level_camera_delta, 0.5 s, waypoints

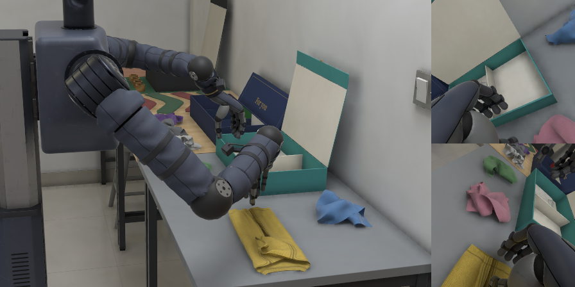R 111 693 1676, 0 100 0, -19 0 98, 32, tips 15 24 125, 21 70 126, 4 71 126, -13 71 122, -27 73 109. L 53 583 1894, -7 100 -4, -90 -8 -42, 44, tips 15 -17 125, 21 -76 125, 4 -77 125, -13 -78 122, -27 -80 110. Base. Camera 1556, 1 31 95, 100 -2 0

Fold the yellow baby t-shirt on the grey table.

R501539501501500500502t500498500i500501500m500500500r500501500l500501500 L500500500500500500501t500500500i500500500m500500500r500500500l500500500 B500500500
